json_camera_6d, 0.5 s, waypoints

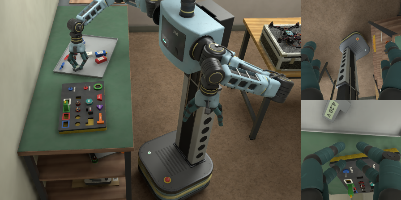R -397 -194 1780, -4 87 49, 100 6 -3, 17, tips 19 -17 131, 19 17 131, -19 17 131, -19 -17 131. L 196 65 1196, -3 72 70, -99 -12 9, 112, tips 19 66 131, 19 -66 131, -19 -66 131, -19 66 131. Base. Camera 2046, 3 -72 -70
{"right": {"position": [-0.397, -0.194, 1.780], "rotation": [0.059, -0.492, 0.868, 0.998, 0.061, -0.033], "gripper": 0.017, "thumb": [0.019, -0.017, 0.131], "index": [0.019, 0.017, 0.131], "middle": [-0.019, 0.017, 0.131], "ring": [-0.019, -0.017, 0.131]}, "left": {"position": [0.196, 0.065, 1.196], "rotation": [-0.146, 0.686, -0.712, -0.989, -0.122, 0.086], "gripper": 0.112, "thumb": [0.019, 0.066, 0.131], "index": [0.019, -0.066, 0.131], "middle": [-0.019, -0.066, 0.131], "ring": [-0.019, 0.066, 0.131]}, "base": [0.000, 0.000, 0.000]}

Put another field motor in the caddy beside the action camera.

{"right": {"position": [-0.456, -0.279, 1.886], "rotation": [0.128, -0.408, 0.904, 0.989, 0.123, -0.084], "gripper": 0.018, "thumb": [0.019, -0.016, 0.131], "index": [0.019, 0.017, 0.132], "middle": [-0.019, 0.017, 0.131], "ring": [-0.019, -0.016, 0.131]}, "left": {"position": [0.196, 0.065, 1.196], "rotation": [-0.146, 0.686, -0.713, -0.989, -0.121, 0.086], "gripper": 0.112, "thumb": [0.019, 0.066, 0.131], "index": [0.019, -0.066, 0.131], "middle": [-0.019, -0.066, 0.131], "ring": [-0.019, 0.066, 0.131]}, "base": [0.000, 0.000, 0.000]}
